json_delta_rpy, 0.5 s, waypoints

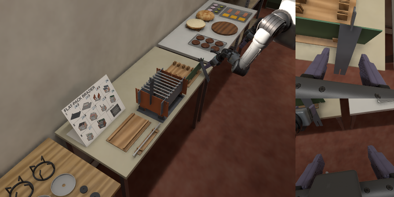R 361 -129 288, 37 13 -92, 34 -94 0, 94. L 503 85 100, 59 19 -79, 26 -96 -4, 62. Base. Camera -498 1592 1389, 55 -47 -69, -65 -76 0

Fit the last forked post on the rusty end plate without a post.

{"right": {"position": {"x": 0.1, "y": -0.2, "z": 0.0}}, "left": {"position": {"x": 29.6, "y": 7.2, "z": -38.7}, "rotation": {"roll": -0.7, "pitch": 0.0, "yaw": 0.0}}, "base": {"forward": 0.1, "left": 0.0, "turn_left": 0.0}}
